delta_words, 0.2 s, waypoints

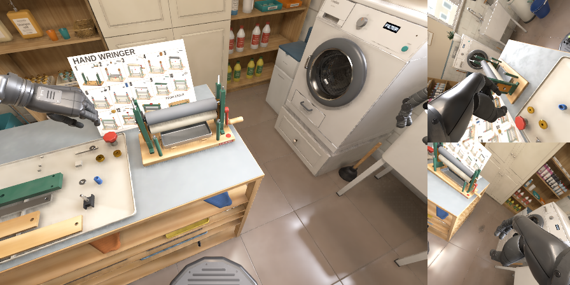R 399 274 259, 0 100 0, -34 0 94, 33, tips 15 23 125, 23 71 126, 6 71 126, -10 40 66, -22 39 59. L -346 375 375, -4 94 34, -99 1 -15, 16, tips 15 -25 125, 15 -68 125, 6 -43 74, -10 -41 66, -21 -39 60. Base. Head 0 50. Camera 1437, 0 77 64, 100 0 0

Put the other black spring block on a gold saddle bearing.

R right 0 close 1t500500500i500500500r500500500l500500500 L left 17 down 35 near 43 tipaway 1 cw 1 tipleft 1 open 1t500500500i500500500m500499499l500500500 B500500500
